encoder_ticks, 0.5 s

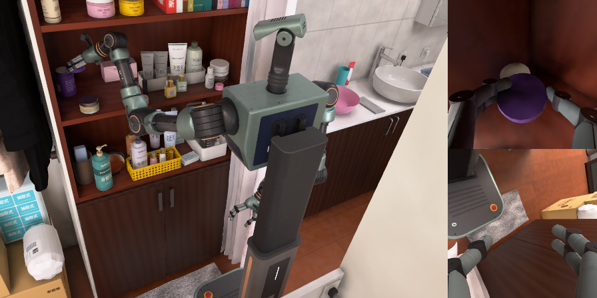R joints -22 -6 67 -137 56 78, 189 -43 745, 0 63 -77, 32 73 60, 84, tips 0 -51 145, 12 49 147, -12 50 147. L joints 57 22 84 -14 -94 107, 692 516 1434, 58 58 -57, 65 -76 -11, 56, tips 0 41 145, 12 -22 145, -12 -42 147. Torso joints 926. Camera -773 709 2120, 67 -43 -61, -48 -87 8
1803,1984,2815,486,2680,2941,84,0,-51,145,12,49,147,-12,50,147,2698,2298,3007,1892,980,3263,56,0,41,145,12,-22,145,-12,-42,147,926

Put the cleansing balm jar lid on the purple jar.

1803,1984,2814,486,2680,2941,85,0,-52,145,12,51,147,-12,50,147,2730,2320,2919,1911,1040,3260,41,0,28,144,12,-22,145,-12,-24,145,926
